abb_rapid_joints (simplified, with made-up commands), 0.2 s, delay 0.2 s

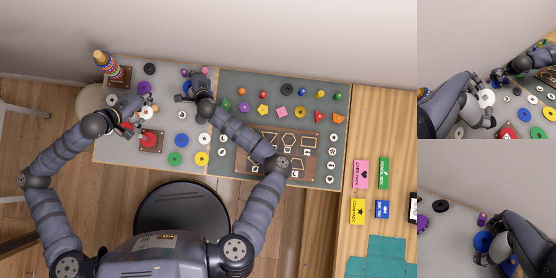R joints 54 35 -72 85 33 -50 80, 648 -129 28, 9 37 -93, 97 -23 0, 49, tips 15 3 124, 15 91 126, 6 43 74, -10 40 66, -22 39 60. L joints 63 30 -51 107 66 -77 42, 521 9 254, -18 -33 -93, -87 49 0, 26, tips 16 -19 107, 16 -75 108, 6 -45 62, -10 -43 56, -22 -42 51. Torso joints 727. Base. Camera 333 -174 1458, 7 -1 -100, -9 -100 0
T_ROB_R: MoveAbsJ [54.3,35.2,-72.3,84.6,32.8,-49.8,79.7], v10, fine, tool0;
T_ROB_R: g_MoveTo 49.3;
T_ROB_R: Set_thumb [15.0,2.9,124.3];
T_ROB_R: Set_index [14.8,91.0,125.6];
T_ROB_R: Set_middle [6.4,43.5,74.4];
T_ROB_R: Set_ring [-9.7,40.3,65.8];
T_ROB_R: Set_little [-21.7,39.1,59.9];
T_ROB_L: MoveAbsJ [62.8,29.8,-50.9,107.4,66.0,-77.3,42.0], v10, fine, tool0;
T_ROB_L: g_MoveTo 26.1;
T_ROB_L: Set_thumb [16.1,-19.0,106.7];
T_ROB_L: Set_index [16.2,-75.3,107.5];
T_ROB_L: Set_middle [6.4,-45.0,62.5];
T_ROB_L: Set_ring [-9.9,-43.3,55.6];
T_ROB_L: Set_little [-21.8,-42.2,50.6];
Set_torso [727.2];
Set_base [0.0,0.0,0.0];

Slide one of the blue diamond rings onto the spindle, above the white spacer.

T_ROB_R: MoveAbsJ [54.3,35.2,-72.3,84.6,32.9,-49.8,79.7], v10, fine, tool0;
T_ROB_R: g_MoveTo 49.0;
T_ROB_R: Set_index [14.8,90.4,125.1];
T_ROB_R: Set_middle [6.4,43.5,73.6];
T_ROB_R: Set_ring [-9.7,40.2,65.5];
T_ROB_R: Set_little [-21.5,39.1,59.9];
T_ROB_L: MoveAbsJ [62.4,36.6,-48.0,122.0,70.0,-81.5,49.9], v300, fine, tool0;
T_ROB_L: g_MoveTo 11.1;
T_ROB_L: Set_thumb [17.0,-27.7,104.5];
T_ROB_L: Set_index [17.3,-66.2,105.2];
T_ROB_L: Set_middle [6.4,-45.0,62.4];
T_ROB_L: Set_ring [-10.2,-42.7,55.8];
T_ROB_L: Set_little [-21.2,-41.9,50.8];
